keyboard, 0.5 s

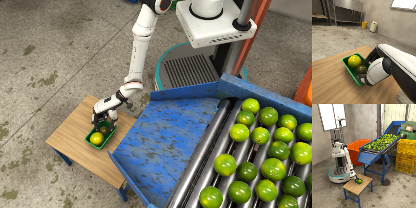R -268 1089 570, -13 90 -43, -99 -15 -3, 21, tips 22 37 177, 22 95 178, 9 64 89, -14 61 79, -31 60 73. Camera 1139, 0 83 55, 100 0 0

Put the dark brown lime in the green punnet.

> r2 w1 z3 thumb -1 -12 2 index -2 13 2
